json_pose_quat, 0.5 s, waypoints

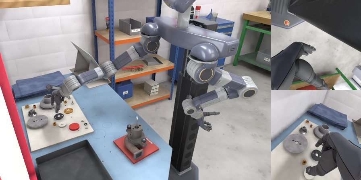R 668 -278 138, 32 -2 -95, 6 -100 4, 45, tips 15 4 124, 15 84 125, 6 44 74, -10 41 66, -21 39 59. L -147 185 60, -91 39 -14, -2 29 96, 96, tips 15 12 123, 21 -106 124, 4 -106 125, -13 -107 122, -28 -104 102. Base. Camera 825 841 869, -46 -73 -50, -86 51 3
{"right": {"position": [0.668, -0.278, 0.138], "rotation": [0.017, 0.986, 0.034, 0.161], "gripper": 0.045, "thumb": [0.015, 0.004, 0.124], "index": [0.015, 0.084, 0.125], "middle": [0.006, 0.044, 0.074], "ring": [-0.010, 0.041, 0.066], "little": [-0.021, 0.039, 0.059]}, "left": {"position": [-0.147, 0.185, 0.060], "rotation": [0.429, 0.331, -0.678, -0.497], "gripper": 0.096, "thumb": [0.015, 0.012, 0.123], "index": [0.021, -0.106, 0.124], "middle": [0.004, -0.106, 0.125], "ring": [-0.013, -0.107, 0.122], "little": [-0.028, -0.104, 0.102]}, "base": [0.000, 0.000, 0.000]}

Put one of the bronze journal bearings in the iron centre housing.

{"right": {"position": [0.672, -0.279, 0.063], "rotation": [0.018, 0.985, 0.038, 0.165], "gripper": 0.021, "thumb": [0.015, 0.020, 0.124], "index": [0.015, 0.069, 0.125]}}
